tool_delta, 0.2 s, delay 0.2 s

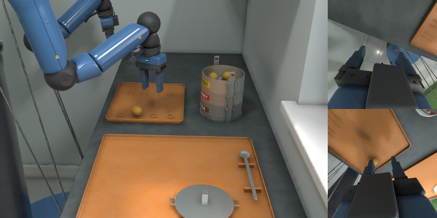R -36 559 1270, 5 100 4, 84 -2 -54, 50. L -219 527 1656, 13 99 11, 13 9 -99, 94. Base. Camera 1494, 0 45 89, 100 0 0

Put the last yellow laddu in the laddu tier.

R464456533502494500500 L500500500 B500500500
